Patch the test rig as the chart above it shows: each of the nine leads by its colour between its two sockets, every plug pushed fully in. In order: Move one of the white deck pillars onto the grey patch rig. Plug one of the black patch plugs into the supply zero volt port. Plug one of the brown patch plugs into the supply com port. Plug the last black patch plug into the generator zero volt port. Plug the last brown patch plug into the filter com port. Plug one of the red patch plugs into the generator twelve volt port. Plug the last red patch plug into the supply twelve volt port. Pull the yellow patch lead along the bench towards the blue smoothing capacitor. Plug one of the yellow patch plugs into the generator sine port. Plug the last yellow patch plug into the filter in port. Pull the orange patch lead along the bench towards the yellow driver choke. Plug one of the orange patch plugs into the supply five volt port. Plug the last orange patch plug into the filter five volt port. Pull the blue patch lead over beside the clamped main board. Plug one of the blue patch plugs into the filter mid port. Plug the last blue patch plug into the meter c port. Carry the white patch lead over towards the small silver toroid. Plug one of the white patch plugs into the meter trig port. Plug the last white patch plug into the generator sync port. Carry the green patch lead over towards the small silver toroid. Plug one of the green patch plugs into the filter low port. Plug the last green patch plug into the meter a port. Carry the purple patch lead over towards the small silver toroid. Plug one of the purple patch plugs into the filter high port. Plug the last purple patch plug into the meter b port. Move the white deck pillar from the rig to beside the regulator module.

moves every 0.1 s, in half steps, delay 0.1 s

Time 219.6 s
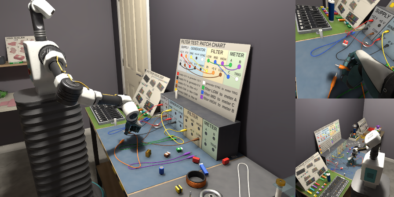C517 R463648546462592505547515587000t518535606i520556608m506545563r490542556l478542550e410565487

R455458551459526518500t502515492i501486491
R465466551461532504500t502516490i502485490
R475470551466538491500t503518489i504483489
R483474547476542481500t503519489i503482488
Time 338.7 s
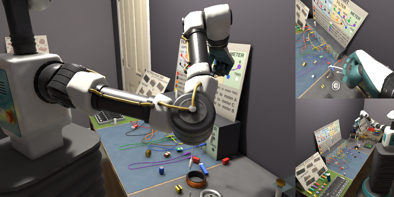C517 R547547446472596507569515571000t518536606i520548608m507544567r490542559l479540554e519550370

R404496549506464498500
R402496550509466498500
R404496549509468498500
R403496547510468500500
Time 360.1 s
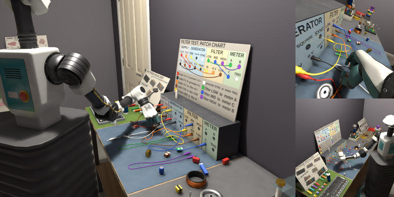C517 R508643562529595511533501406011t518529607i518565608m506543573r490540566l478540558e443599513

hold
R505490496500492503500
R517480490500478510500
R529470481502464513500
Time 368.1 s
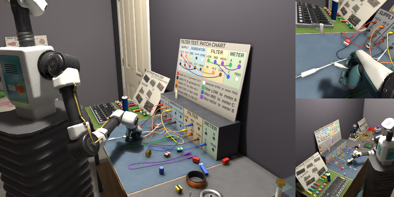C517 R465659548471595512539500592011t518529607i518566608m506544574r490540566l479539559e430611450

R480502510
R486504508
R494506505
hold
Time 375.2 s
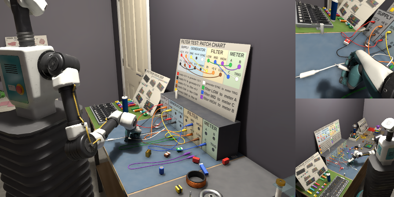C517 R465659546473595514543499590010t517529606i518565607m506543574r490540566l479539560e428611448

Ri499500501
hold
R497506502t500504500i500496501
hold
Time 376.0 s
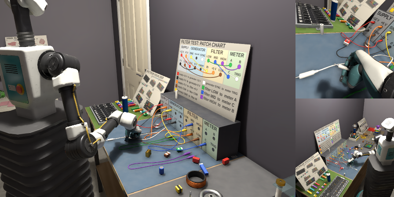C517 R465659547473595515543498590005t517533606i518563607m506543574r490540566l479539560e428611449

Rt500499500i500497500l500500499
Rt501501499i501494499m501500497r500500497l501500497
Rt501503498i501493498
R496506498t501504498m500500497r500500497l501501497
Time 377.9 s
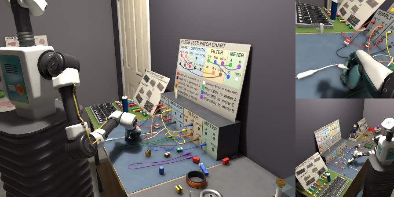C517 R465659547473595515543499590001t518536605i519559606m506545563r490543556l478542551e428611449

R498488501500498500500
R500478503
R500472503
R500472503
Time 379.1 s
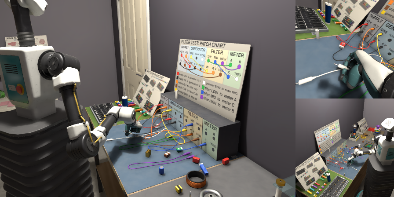C517 R467650546474595516553500585000t518536605i521557607m506545563r490543556l478542551e430609446

R539450486500558500500t502519489i500483489r500500499
R544454485500558500500m500500499l500500499
R545460484498558501500t503518489
R550462483500558500500i503482488
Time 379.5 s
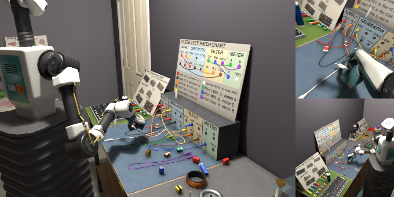C517 R476641543481595525581501558000t518537605i520557607m506545563r490543556l478542551e430609445

R555466480499558498500
R561468478499560498500
R562472476499560498500
R563476474500558500500
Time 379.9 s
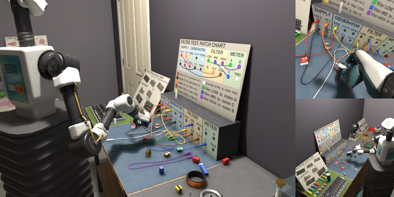C517 R487635538492595530598501522000t518537605i518557607m506545563r490543556l478542551e432609447

R564478472499558498500
R566480471499560498500
R566484468500560500500
R567484466500558500500
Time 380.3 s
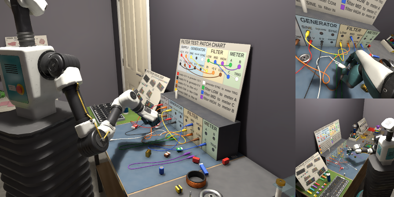C517 R501631532505595531598501481000t518537605i518557607m506545563r490543556l478542551e439609452

R569486462497558500500
R569488459497558500500
R571492455500558500500
R572494452502558499500
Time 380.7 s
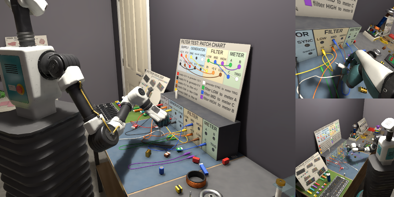C517 R515629524516595526583501445000t518537605i518557607m506545563r490543556l478542551e448606457

R574498442502556499500
R574504432500552500500
R572510422497542500500
R565516417497532500500
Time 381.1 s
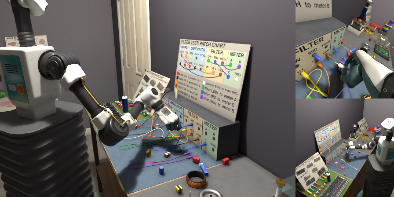C517 R531630512525595519557502418000t518537605i518557607m506545563r490543556l478542551e459600457

R561524415498524501500
R559530414500520503500
R560536423506516505500
R566544434512514509500
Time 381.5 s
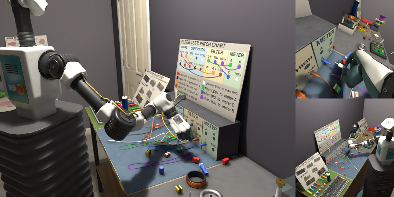C517 R543636495527595515543502410000t518537605i518557607m506545563r490543556l478542551e467588449

R568550454519508509500
R564552475520504507500
R550542488515500504500
R535530497508498501500
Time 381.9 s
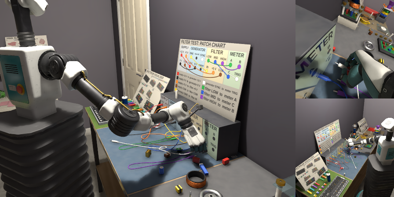C517 R557646486522594525537515409000t518537605i518557607m506545563r490543556l478542551e471584449

R517514500
R504504502
hold
hold
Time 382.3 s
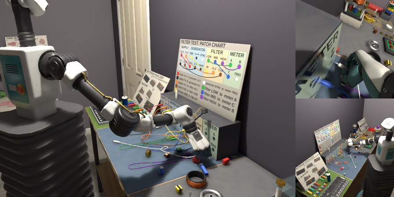C517 R560649486522594527538518409000t518537605i518557607m506545563r490543556l478542551e471587454

hold
hold
hold
R496494501
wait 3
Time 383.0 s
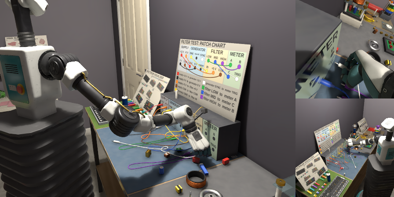C517 R560649486522594527538517409000t518537605i518557607m506545563r490543556l478542551e471587453

R498496501
R502498503
R505502506t501517490
R504504509
R503502508
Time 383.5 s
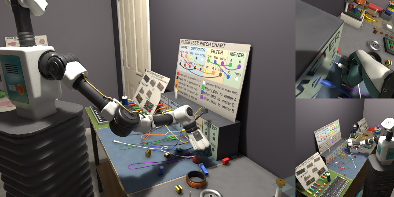C517 R561650487522594527538518409000t518537605i518557607m506545563r490543556l478542551e471587455

R504498505
R504496502
R504496502
R504494502498500504500
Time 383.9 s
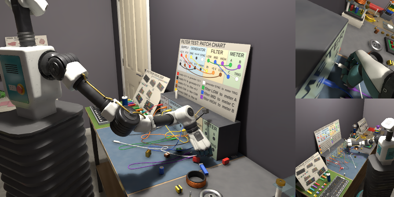C517 R562650488522594527538518409000t518537605i518557607m506545563r490543556l478542551e471589458

R501492502496498508500
R501490502496496511500
R501492502496496511500
R502492503496496508500
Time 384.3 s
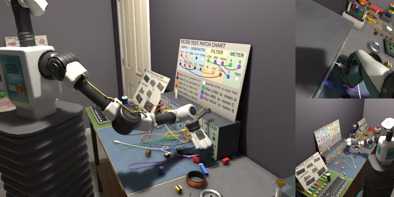C517 R563649487516595526539518410000t518537605i518557607m506545563r490543556l478542551e472589461

R502492503496496505500
hold
hold
R500496503500500500500
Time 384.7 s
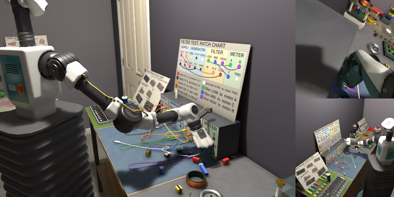C517 R563649487512596524540517410000t518537605i518557607m506545563r490543556l478542551e473589464

hold
hold
R501494504
R505494506
R509494508
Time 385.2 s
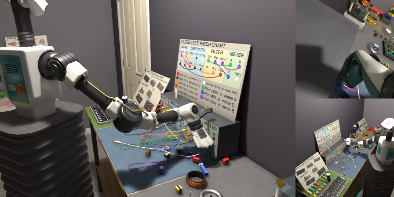C517 R563649487512596524540518410000t518537605i518557607m506545563r490543556l478542551e473589464

R510494510
R510494510
R511494512
R512494513
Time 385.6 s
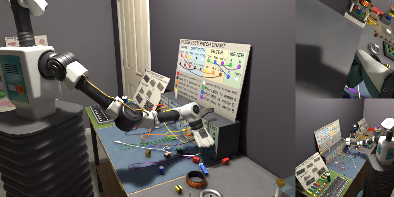C517 R565649488512596524539517410000t517537605i518557607m506545563r490543556l478542551e474589468

R515494514
R517492517
R517494517
R512496513
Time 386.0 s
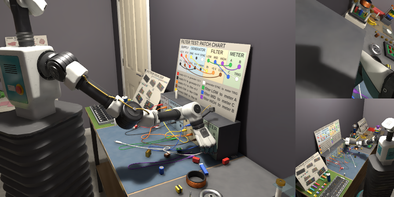C517 R567649489512596524539517410000t516538605i518558608m506545563r490543556l478542551e475589472

R511494512
hold
R511492512
R510492513
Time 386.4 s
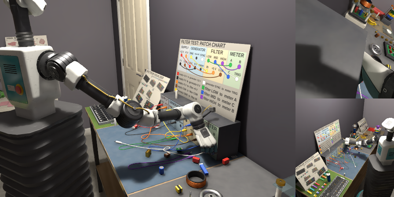C517 R567649489512596524539517410000t514538605i518558608m506545563r490543556l478542551e475588474

R510494513
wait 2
R503496508500500500500t504512494i503487493
R497496502t501503499i501497499
R496496501t500498500i500501500
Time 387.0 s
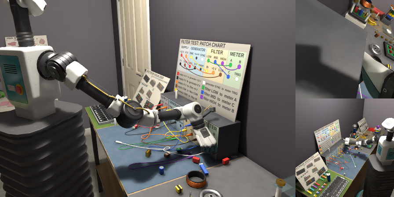C517 R567649489512596524539517409000t514538605i518558608m506545563r490543556l478542551e475588474

Rt500496501i500503500
Rt500494501i499506499m500500501r500500501l500500501
R496494501t502492502i499506499m500499506r500500503l501499504
R492488499t502495501m500498507r500499503l500499503
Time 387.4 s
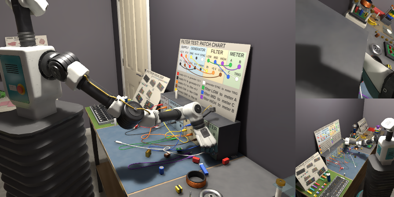C517 R567649489512596524539518410006t514533606i518563608m506545563r490543556l478542551e475588472

R490478497t503498500i500501500m500498508r500498507l501498505
R483456500499496498500t502500500m500500506r500499504l500500503
R472438506498488497500r500500504l500501503
R455430526494474499500m500501502r500500502l500500502
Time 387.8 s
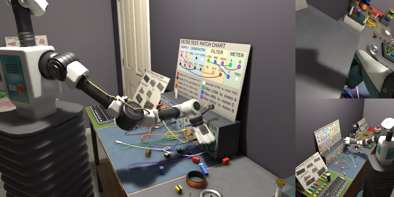C517 R565644489512597523541517410010t517529606i518565607m506543572r490541563l478540556e475587467

R438432548492462499500r500500502
R423442564488454501500m500500501
R414452569488450501500r500499501l501500501
R410464567488448501500r500499501l501500501
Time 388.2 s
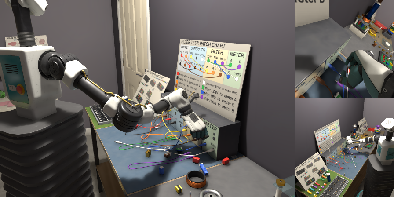C517 R553632498508598520563511423010t517529607i518565607m506543574r490541565l478540558e474581452

R408472563490446500500
R404482561492444499500r500500501l500499501
R400488559494442499500
R399498555498442497500
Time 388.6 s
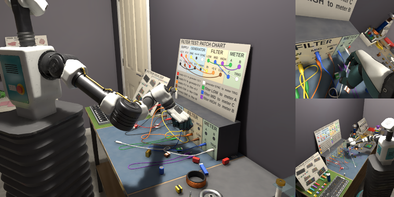C517 R534627510502599514586505450010t517529607i518565607m506543574r490540566l479539559e474576444

R399506552500442497500
R398518551506440498500
R398524548507438500500
R401530541510438503500
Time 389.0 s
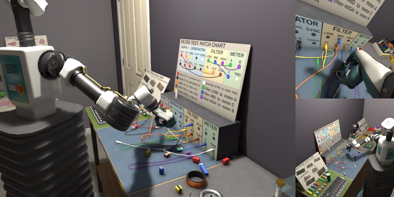C517 R514629519499599516599503488010t517529607i518565607m506543574r490540566l478539560e471573437

R401534538509438506500
R403536530506438508500
R405534526506440508500
R405530520505438506500
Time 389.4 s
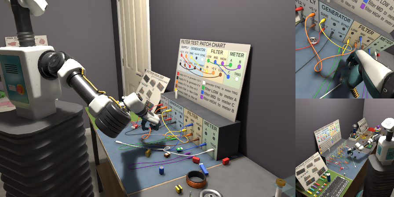C517 R495636525488598517595507530010t517529607i518565607m506543574r490540566l478539560e464575431

R406530517505438506500
R407526516506438505500
R409524515509440506500
R414522514512442503500
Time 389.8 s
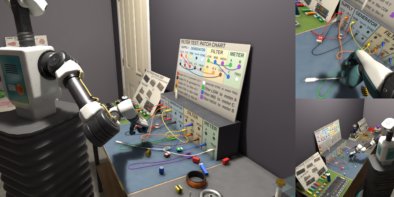C517 R476641528478596514574508566010t517529607i518565607m506543574r490540566l478539560e455581427

R420524512513446500500
R440526512512460499500
R458526511510472500500
R479518508
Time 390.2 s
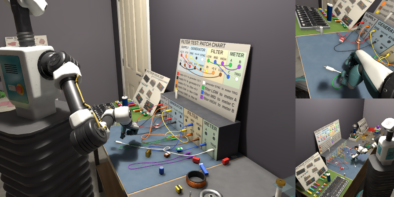C517 R462646530473595514549501587010t517529607i518565607m506543574r490540566l478539560e444588425

R492508506503494500500
hold
hold
hold
hold
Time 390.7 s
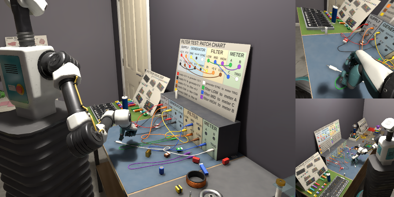C517 R460648530472595514545500589010t517529607i518565607m506543574r490540566l478539560e440591426

hold
R500500503
hold
hold
R500500503
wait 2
R490506507
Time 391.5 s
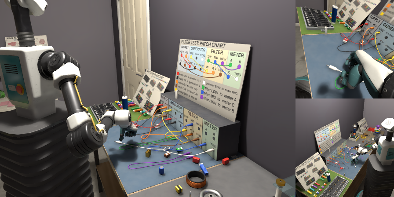C517 R460648530472595514545500589010t517529607i518565607m506543574r490540566l478539560e440591426

R480518513
R468528521498498501500
R461536524
R467536522
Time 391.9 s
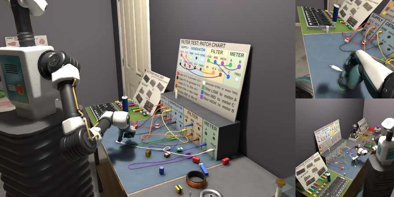C517 R457652532472595514545500589010t517529607i518565607m506543574r490540566l478539560e430598429

R480532513
R492526506
R500520503
R500512503
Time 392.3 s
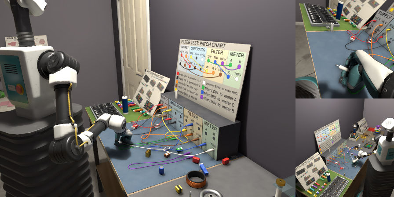C517 R452658535472595513544500590010t517529607i518565607m506543574r490540566l478539560e418606436

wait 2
R500504503t499499501
Ri500500501
Rt499505501i500496501
hold
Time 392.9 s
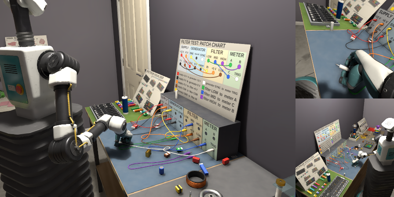C517 R452659535472595513544500590010t518529606i518565607m506543574r490540566l478539560e418606437

Ri500495500
Ri501495500
Ri501495500
Rt500498500i501495500
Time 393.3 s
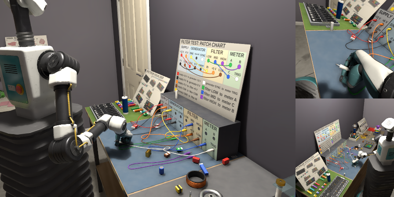C517 R452659535472595514544500590004t518533606i518560608m507543574r490540566l478539560e418606437

Ri500499500
Rt500501499i500498499m500500499r500500499l501500499
Rt500505498i500497498m500500497r500500497l501500497
Rt500506498
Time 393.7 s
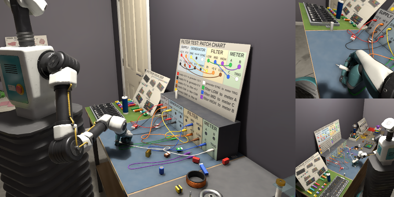C517 R453659535472595514544500590003t518532606i519557607m507543574r490540566l479539560e418606437

Rt500505498i501495498m500500497r500500497
Rt500505499m500500497r500500497l501500497
Rm500500497
Rm500500497r500500497
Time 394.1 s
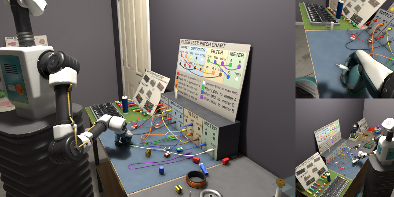C517 R452660535472595514544500590001t518535605i519557607m507543570r490540562l479539556e418606437

Rm500500497r500500497l500500498
Rt500506497i501493497m500500497
R498496501t501512494i502487494r500501498l500501499
R500488503t502518490i504483489m500501498l500501499
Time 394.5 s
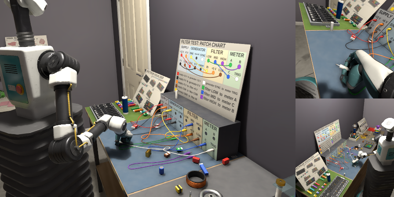C517 R452660535472595514544500590000t518535605i519557607m507543566r491540559l479539553e418606437

R498478504i503483489m500501498r499501499l500501499
R501470504500502500500t501516492i502486492m500501498r499501498l500501499
R506464505499514498500t501511495i502490495m500501498l500501498
R517456510499526498500t500508496i501491496m500501498r500501498
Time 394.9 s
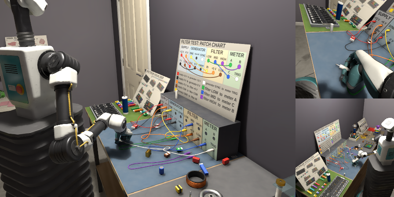C517 R452656535472595514545500590000t518535605i519556607m507544564r490541558l479540552e419606436

R526446515499542498500r500501499l500501499
R536436518499550498500t501509496r500502499
R539436519500556500500t501510495i502490494
R541440519501556502500t502512494i503488493m500500501
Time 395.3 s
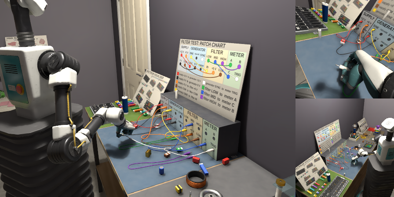C517 R458647537477595519565500576001t518535606i518556608m507545562r490542556l478542551e415608439

R544448519501558502500t502514492i503486491
R548452522500556503500t502516491i503485490
R552456524501558504500t503518490i504484489
R554460522501556504500t503519488i504482487
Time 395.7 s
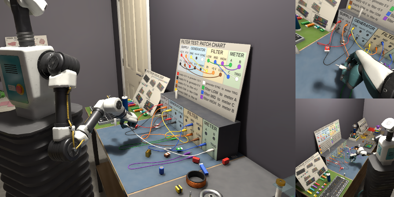C517 R467636541485595528589501545000t518535606i519556608m507545563r490543556l478542551e411614452

R555462521501556504500
R555466521499556506500
R557470520499558506500t502519489
R559474519499556506500
